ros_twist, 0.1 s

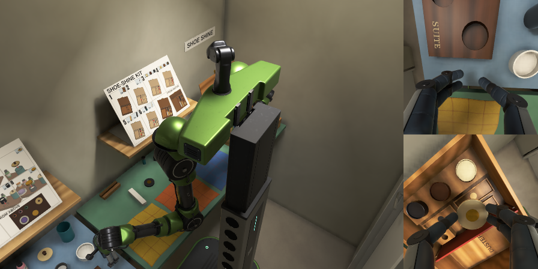R 153 -751 959, -8 -6 -100, -82 58 2, 50, tips 0 -32 145, 12 35 147, -12 36 146. L 276 475 941, 0 5 -100, 99 -12 -1, 27, tips 0 23 145, 12 -21 146, -12 -22 147. Base. Camera -427 843 2240, 41 -64 -66, -84 -54 0

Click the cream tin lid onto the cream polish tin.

right_twist: {linear: {x: -0.092, y: -0.163, z: -0.032}, angular: {x: 0.02, y: 0.05, z: -0.42}}
right_gripper: {position: 0.035}
right_thumb: {thumb_x: 0.000, thumb_y: 0.000, thumb_z: 0.000}
right_index: {index_x: 0.000, index_y: 0.000, index_z: 0.000}
right_middle: {middle_x: 0.000, middle_y: 0.000, middle_z: 0.000}
left_twist: {linear: {x: 0.000, y: 0.000, z: 0.000}, angular: {x: 0.00, y: 0.00, z: 0.00}}
left_gripper: {position: 0.027}
left_thumb: {thumb_x: 0.000, thumb_y: 0.000, thumb_z: 0.000}
left_index: {index_x: 0.000, index_y: 0.000, index_z: 0.000}
left_middle: {middle_x: 0.000, middle_y: 0.000, middle_z: 0.000}
cmd_vel: {linear: {x: 0.000, y: 0.000}, angular: {z: 0.00}}
